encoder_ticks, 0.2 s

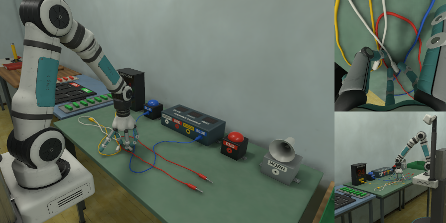R joints -16 11 131 -1 38 96, 428 105 20, -1 -1 -100, 19 -98 1, 39, tips 0 -27 147, 113 -37 129, 16 23 146, -17 22 146, -112 -36 130. Torso joints 562. Base. Camera -67 -647 582, 65 64 -41, 70 -71 2
1865,2173,3541,2042,2483,3135,39,0,-27,147,113,-37,129,16,23,146,-17,22,146,-112,-36,130,562,0,0,2048

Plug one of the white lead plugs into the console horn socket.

1866,2181,3542,2045,2470,3156,40,0,-28,147,113,-36,129,16,23,146,-17,23,146,-112,-36,130,562,0,0,2048
